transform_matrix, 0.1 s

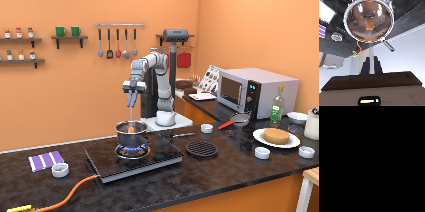R 536 -535 315, 50 -49 -72, 70 72 0, 11. Base. Camera 1650 -1088 740, -79 51 -33, 54 84 2
matrix: -0.516 0.697 0.499 0.536 0.498 0.717 -0.487 -0.535 -0.697 -0.003 -0.717 0.315; gripper: 0.011
base: 0.000 0.000 0.000

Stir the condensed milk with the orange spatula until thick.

matrix: -0.513 0.697 0.501 0.557 0.496 0.717 -0.490 -0.555 -0.701 -0.003 -0.713 0.316; gripper: 0.000
